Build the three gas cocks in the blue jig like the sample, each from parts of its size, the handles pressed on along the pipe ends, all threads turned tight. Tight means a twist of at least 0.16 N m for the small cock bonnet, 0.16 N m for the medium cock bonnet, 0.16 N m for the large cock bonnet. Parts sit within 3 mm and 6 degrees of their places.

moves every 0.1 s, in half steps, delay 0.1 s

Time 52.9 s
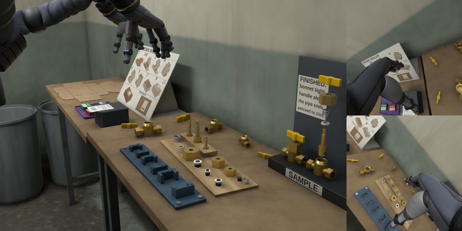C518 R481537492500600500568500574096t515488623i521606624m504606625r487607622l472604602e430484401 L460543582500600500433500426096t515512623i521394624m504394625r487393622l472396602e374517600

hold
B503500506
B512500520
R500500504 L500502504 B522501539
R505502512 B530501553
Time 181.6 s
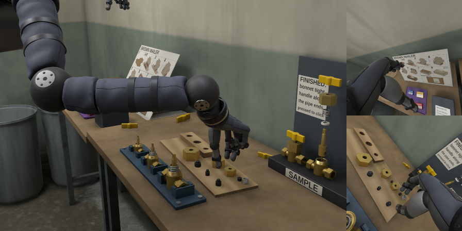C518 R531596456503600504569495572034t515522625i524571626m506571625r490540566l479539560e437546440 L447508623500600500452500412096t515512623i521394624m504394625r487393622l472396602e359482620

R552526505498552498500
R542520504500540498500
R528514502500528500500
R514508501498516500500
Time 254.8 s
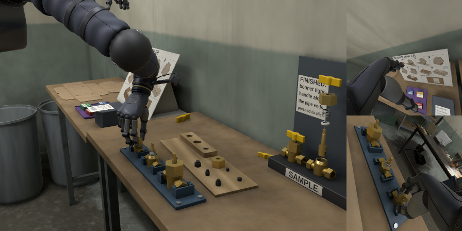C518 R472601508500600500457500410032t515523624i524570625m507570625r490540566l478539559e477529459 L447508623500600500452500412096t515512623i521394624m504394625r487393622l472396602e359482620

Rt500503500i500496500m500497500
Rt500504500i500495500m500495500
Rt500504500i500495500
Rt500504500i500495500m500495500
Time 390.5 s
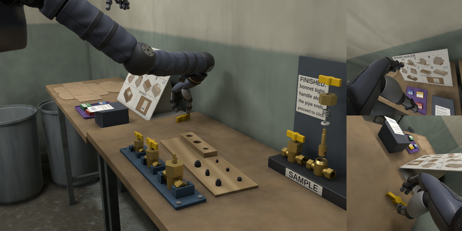C518 R507603590507599512424497565033t515522624i524571625m506571625r490541566l479539560e476542513 L447508623500600500452500412096t515512623i521394624m504394625r487393622l472396602e359482620

R502526500500504500500
R500532500
R500528500500502500500
R502516500
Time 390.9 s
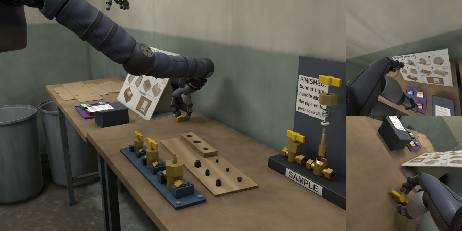C518 R507609591507599512425497566033t515522624i524571625m506571625r490541566l479539560e475542515 L447508623500600500452500412096t515512623i521394624m504394625r487393622l472396602e359482620

hold
hold
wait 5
Rt500504500i500495500m500495500
hold
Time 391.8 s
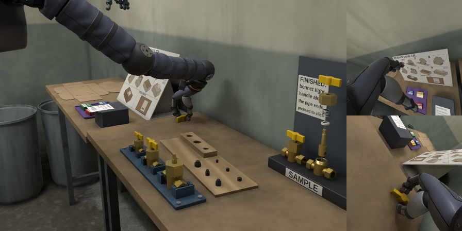C518 R508610591507599512425497567033t515522624i524571625m506571625r490541566l479539560e474542516 L447508623500600500452500412096t515512623i521394624m504394625r487393622l472396602e359482620

Rt500504500i500495500m500495500
Rt500503500i500494500m500495500
Rt500503500i500495500m500495500
Rt500503500i500494500m500495500
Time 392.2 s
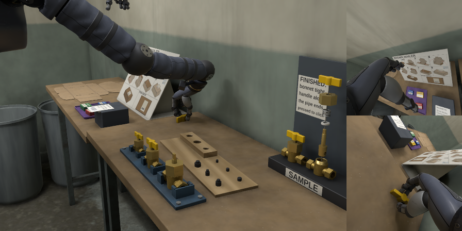C518 R508610591507599512425497567023t515527624i524564626m506565625r490541566l479539560e474542516 L447508623500600500452500412096t515512623i521394624m504394625r487393622l472396602e359482620

Rt500504500i500494500m500495500
Rt500501500i500494500m500495500
Rt500502499i499498499m500499499
Rt501508498i499497498m500497498r500500499l500500499
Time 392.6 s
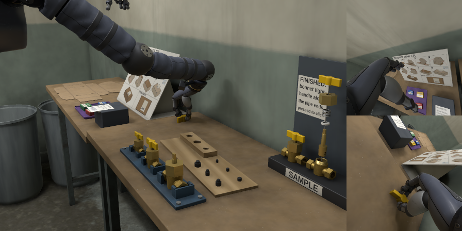C518 R508610591507599512425497567016t515528625i524558626m506560626r490541566l479539560e474542516 L447508623500600500452500412096t515512623i521394624m504394625r487393622l472396602e359482620

Rt501515496i499496498m500496497r500500497l500500497
Rt501515496i499494498m500494497
R500488500m499493497r500500497l501500497
R500470500i498493498m499492497r500500497l501501498
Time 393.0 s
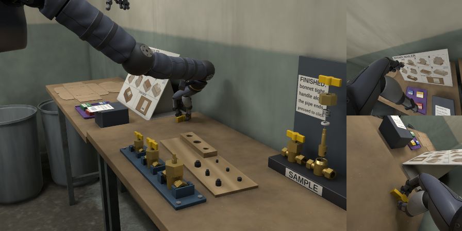C518 R508610591507599512425497567013t516531624i524558625m507561625r490541563l479539557e474542516 L447508623500600500452500412096t515512623i521394624m504394625r487393622l472396602e359482620

R499460480500510500500l501501498
R495462446500522500500r500500497l500500498
R491470416500532500500
R488476400500540500500r500501497l500500498
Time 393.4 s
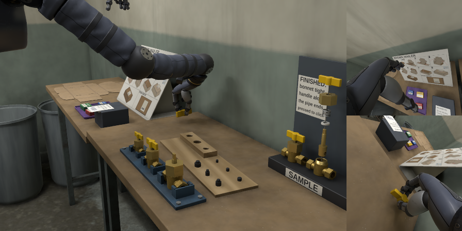C518 R508603586508599511431498572012t516531624i523557625m506560625r490541560l479540555e475545504 L447508624500600500452500412096t515512623i521394624m504394625r487393622l472396602e359482620

R488480396500542500500
R488480398502542500500
R488480400500542502500t500512497r499501498l500501498
R488482398500542502500
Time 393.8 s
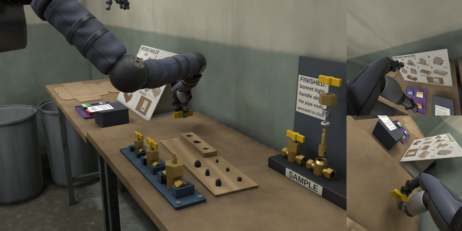C518 R506598563512599509457497590012t516531624i523557625m506560625r491541558l479540553e471545473 L447508623500600500452500412096t515512623i521394624m504394625r487393622l472396602e359482620

R490484396500542500500e444480395
R488484396498544500500e433486406
R488484396498544502500
R488484396498542500500
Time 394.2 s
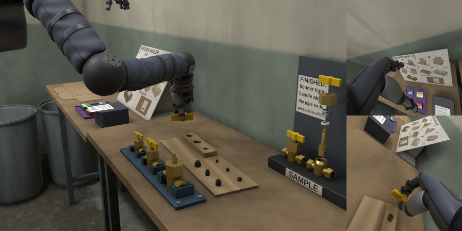C518 R505594544513599506484497599012t515531624i523557625m506560625r490542556l478541551e460540450 L447508623500600500452500412096t515512623i521394624m504394625r487393622l472396602e359482620

R490484396498542500500
R490484396500542500500
R490484396500542500500
R490484396498544500500
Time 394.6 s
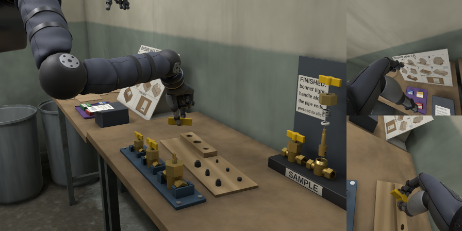C518 R503590518514599501520496598012t515531624i523557625m506560625r490542556l478541551e441538435 L447508623500600500452500412096t515512623i521394624m504394625r487393622l472396602e359482620

R490484396498544500500e407498479
R492484396498542500500t499512496i499495498r500501500l500501500e402518501
R492484398500542500500e406522511
R490484398500542502500e415526523
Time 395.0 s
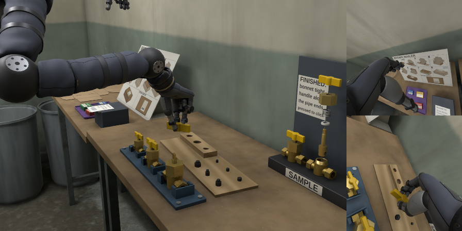C518 R502586495514599496551497586012t515531624i523557625m506560625r490542556l478541551e420538430 L447508623500600500452500412096t515512623i521394624m504394625r487393622l472396602e359482620

R490484396498542502500e427516520
R490484398498542500500e440502509
R490484400498542500500
R493482402500542500500
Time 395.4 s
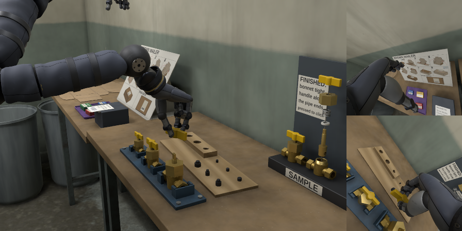C518 R500583475511599492573497568012t514531624i523557625m506560625r490543556l478542551e404541433 L447508623500600500452500412096t515512623i521394624m504394625r487393622l472396602e359482620

R493494418500534500500
R495514448500522500500
R499520476498510500500
R500510492498504500500
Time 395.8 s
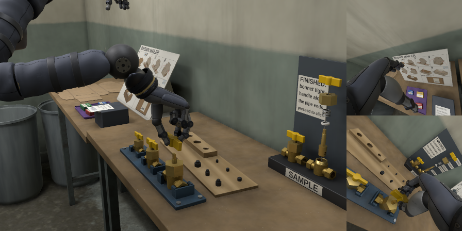C518 R499581454509599490590497544012t514531624i523557625m506560625r490543556l478542551e397540433 L447508623500600500452500412096t515512623i521394624m504394625r487393622l472396602e359482620

hold
hold
hold
hold
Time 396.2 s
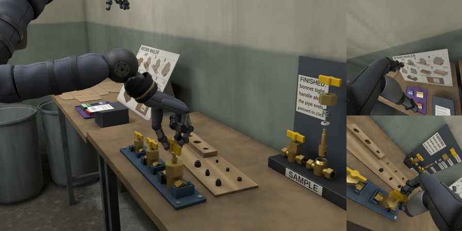C518 R499583453508599489590497543012t514531624i523557625m506560625r490543556l478542551e396541434 L447508623500600500452500412096t515512623i521394624m504394625r487393622l472396602e359482620

R500508504500498500500
R500514508500496500500
R500514506
R498512502
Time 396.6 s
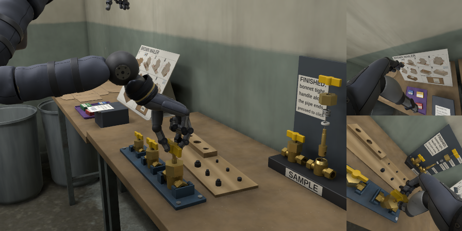C518 R499585454509599489590497544012t514531624i523557625m506560625r490543556l478542551e396541434 L447508623500600500452500412096t515512623i521394624m504394625r487393622l472396602e359482620

R498508500
hold
hold
Rt502517494i499493497m500490495
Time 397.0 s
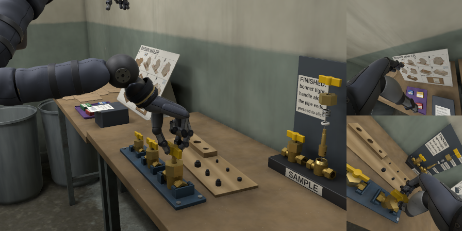C518 R499586454509599489590497544012t514531624i523557625m506560625r490543556l478542551e396542435 L447508623500600500452500412096t515512623i521394624m504394625r487393622l472396602e359482620

Rt504534484i497484493m499482490r500500501l501499501
R500506500t508549469i495475487m499473483
R500512500t508549468m500473483
R500516500i494473485r500500499l500500499
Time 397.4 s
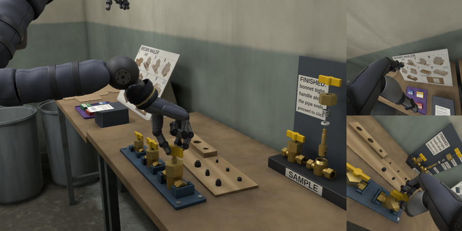C518 R499587454508599489590497544007t514535622i524556625m503558624r490543557l478541552e396542435 L447508623500600500452500412096t515512623i521394624m504394625r487393622l472396602e359482620

R498518500t508545471i494474486m500475485r500501499
R500522500
R500522500t509547469i493474486m499473483
R498524500t510547468
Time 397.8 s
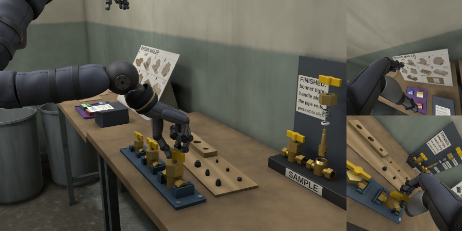C518 R499589454509599489590496544007t513535623i525555624m506558624r490543556l478541551e396543436 L447508623500600500452500412096t515512623i521394624m504394625r487393622l472396602e359482620

R498530500
R500530500t511548467m499474484
hold
R500520498
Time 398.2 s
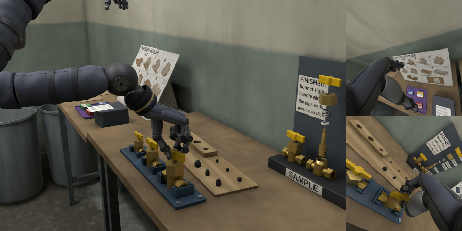C518 R499590454511599489589495544007t512535622i524554624m505558624r490543556l478541551e396543436 L446508623500600500452500412096t515512623i521394624m504394625r487393622l472396602e359482620

R498510498
R500502498
R500496500
R498496500
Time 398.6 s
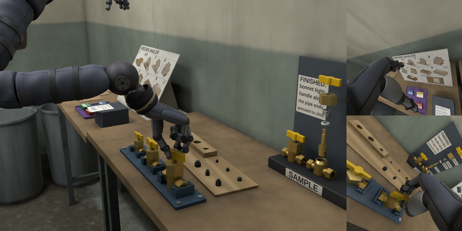C518 R499590454509599489590496544007t513535622i524555624m505558624r490543556l478541551e396543436 L447508623500600500452500412096t515512623i521394624m504394625r487393622l472396602e359483620

R498496500
hold
hold
Rt507539478i495480490m500479488
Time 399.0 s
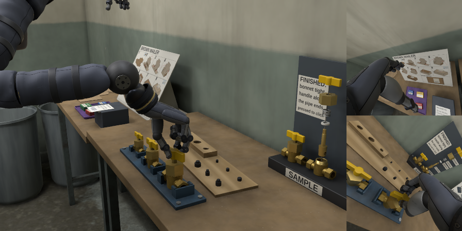C518 R499589455509599490590497544007t513535623i525555624m505559625r490543556l478541551e396543436 L447508623500600500452500412096t515512623i521394624m504394625r487393622l472396602e359482620

Rt502515495i498493497m500492497
Rt500499500i501501500m500501500
Rt500498500i501502500m501502500
Rt500497500i500503500m501503500
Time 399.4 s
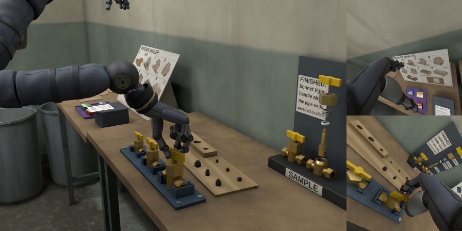C518 R499589454509599489590497544010t513533623i525556625m505559625r490543556l478541551e396543436 L447508623500600500452500412096t515512623i521394624m504394625r487393622l472396602e359482620

Rt500497499i500504500m501503499
Rt502495500i500509500m501506499r500498503l500500503
Rt502496501i499509500m501506499r500499503l500499503
Rt502498502i499505501m501503501r500498506l501498506
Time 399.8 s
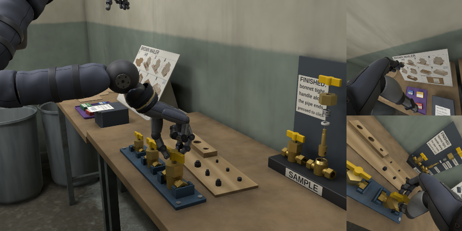C518 R499589454509599489590497544022t513528623i525563625m506566625r490542558l478541552e396542436 L447508623500600500452500412096t515512623i521394624m504394625r487393622l472396602e359482620

Rt501500501m500500501r500499503
Rl500500503
Rm500499500r500500502l500500502
hold
Rt500503500i500495500m500496500r500499504l501499502
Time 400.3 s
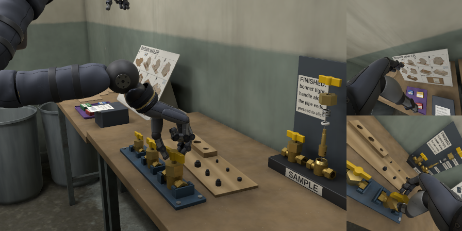C518 R499589454509599489590497544025t515527624i524566626m506567625r490541563l478540558e396543436 L447508623500600500452500412096t515512623i521394624m504394625r487393622l472396602e359482620

Rt500504500i500494500m500495500
Ri500494500m500495500
Rt500504501i500494500m500495500
Rt500499500i500494500m500499500
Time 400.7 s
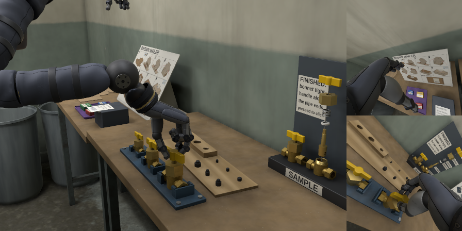C518 R499589454509599489590497544017t515530624i524560626m506563626r490540566l479539559e396543436 L447508623500600500452500412096t515512623i521394624m504394625r487393622l472396602e359482620

Ri500494500
Ri500493499m500500499
Rt500504499i499499499m500497499
Rr500500499l500501499
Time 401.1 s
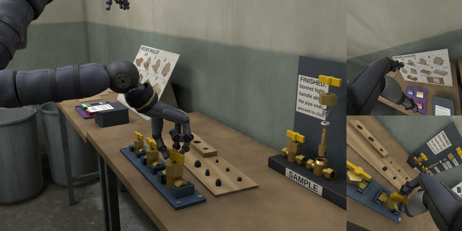C518 R499589454509599489590497544015t515528624i525554626m506562626r490540566l479539560e396543436 L447508623500600500452500412096t515512623i521394624m504394625r487393622l472396602e359482620

hold
hold
R500498500m500498499
R500494500
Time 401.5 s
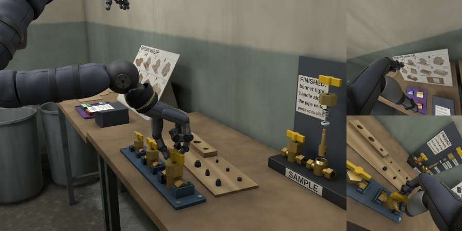C518 R499589454509599489590497544014t515530624i523556625m506562626r490540565l479540559e396543436 L447508623500600500452500412096t515512623i521394624m504394625r487393622l472396602e359482620

R500492500
hold
R500494500
hold
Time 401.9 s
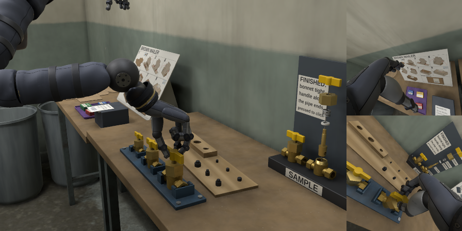C518 R499588454508599489590497544014t515530624i523556625m506562626r490540565l479540559e396542435 L447508623500600500452500412096t515512623i521394624m504394625r487393622l472396602e359482620

hold
hold
R500500500500510500500t500504499i500498499r500501499l500500499
R500500500500520500500m500497499r500501498
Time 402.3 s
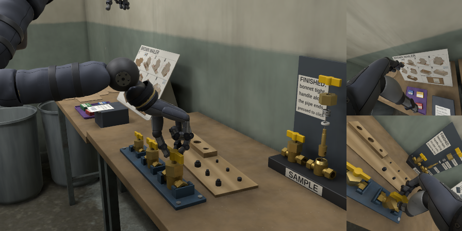C518 R499588454508599489590497544014t515530624i523556625m506562626r490540565l479540559e396542435 L447508623500600500452500412096t515512623i521394624m504394625r487393622l472396602e359482620

R500498500500514500500
Ri500498500l501500499
hold
hold
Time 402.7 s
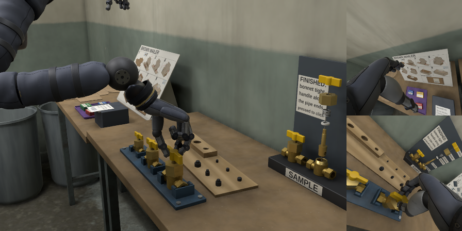C518 R499588454507599488593497536014t515530624i524556625m506562626r490541563l479540557e395545438 L447508623500600500452500412096t515512623i521394624m504394625r487393622l472396602e359482620

Rt500502500i500499500m500499500
Rt499500500i500500499m500501500l499500500
Rt500499500i500502500m500502500
Rt500497500i500503500m500503500
Rt500496500i500505500m500504500
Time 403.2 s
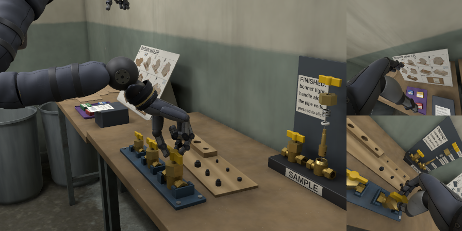C518 R499588454507599488593497536017t515528625i524557625m506563626r490541563l478540557e396545438 L447508623500600500452500412096t515512623i521394624m504394625r487393622l472396602e359482620

Rt500492500i500512500m500507500r500500501l501500501
Rt500486500i500520500m500514500r500500502
Rt500489500l501500502
Rt500494500r500500502
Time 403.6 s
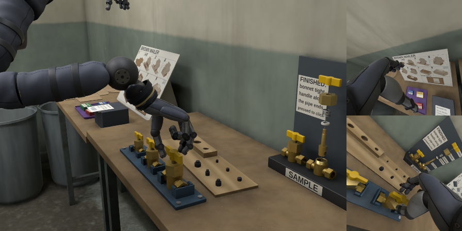C518 R499588454507599488593497536041t515518625i524573626m506574626r490541564l479539558e396545437 L447508623500600500452500412096t515512623i521394624m504394625r487393622l472396602e359482620

Rm500503499
Rr500499501
hold
hold
Ri499501500
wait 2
R498490500
R498472500
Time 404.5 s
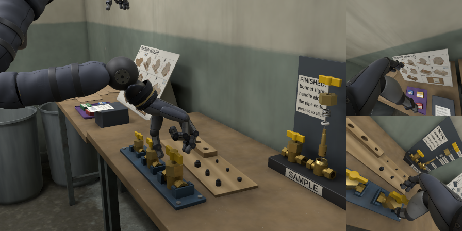C518 R499588454507599488593497536050t515514625i523579625m506579625r490540566l479540559e396545437 L447508623500600500452500412096t515512623i521394624m504394625r487393622l472396602e359482620

R498450506502498500500e505488488
R497432514506494502500e513480479
R493426526508486508500e522470469
R492424537511480509500e533480474
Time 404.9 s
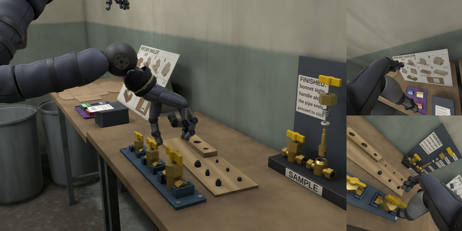C518 R498578456507599491592497538050t515514625i523579625m506579625r490540566l479540559e397542435 L447508623500600500452500412096t515512623i521394624m504394625r487393622l472396602e359482620

R492432538513480509500e535496488
R494448530511484509500e532498490
R497468518506490506500
R498488508
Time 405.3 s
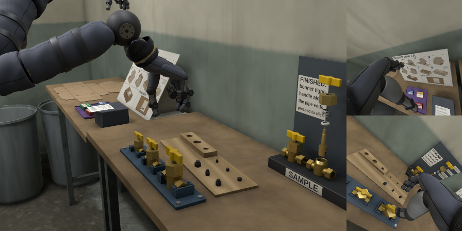C518 R496563464501600499586500550050t515514625i523579625m506579625r490540566l479540559e404539431 L447508623500600500452500412096t515512623i521394624m504394625r487393622l472396602e359482620

hold
hold
hold
R491512519t500509500i500492500m500492500
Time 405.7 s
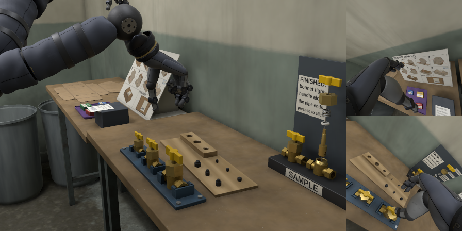C518 R496562465500600500586500552050t515514625i523579625m506579625r490540566l479540559e405538430 L447508623500600500452500412096t515512623i521394624m504394625r487393622l472396602e359482620

R480524539t500512500i500488500m500488500
R469536558500498500500t500504500i500495500m500495500
R462546572t500503500i500499500m500499500r500500499l500500499
R458552580t500502500i500497500m500497500r499500500l500499500
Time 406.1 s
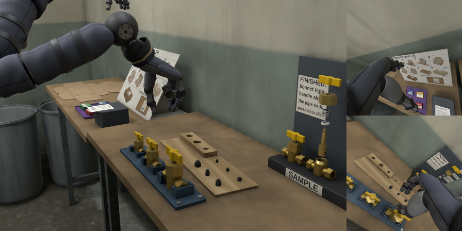C518 R492567472500600500585500552032t515523625i523570626m506570625r490540566l479540559e401542433 L447508623500600500452500412096t515512623i521394624m504394625r487393622l472396602e359482620

R459552582t501503500i500497500m500498500r500500499
R458552580t501503499i500497499m500498499r500501499l500500499
R458552580t500503500i500499500m500499500r500501500l500500501e466524544
R458550578t500503499i500498500r500500499l500500499e477504517
